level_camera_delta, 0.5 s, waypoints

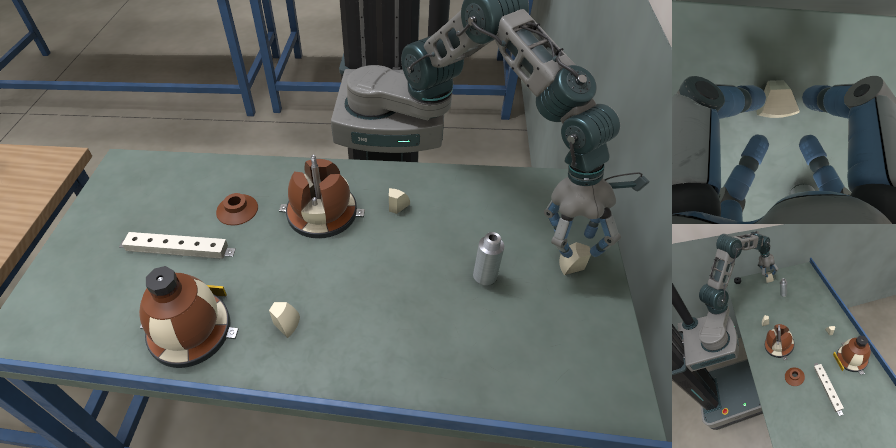R 425 853 682, 13 98 -16, -79 0 -62, 54, tips 0 -36 157, 37 0 157, 0 36 157, -36 0 158. Base. Camera 1785, -6 74 67, 100 9 0

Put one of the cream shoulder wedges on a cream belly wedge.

R500500500500500500575t500457504i565500496m500545504r435500496 B500500500
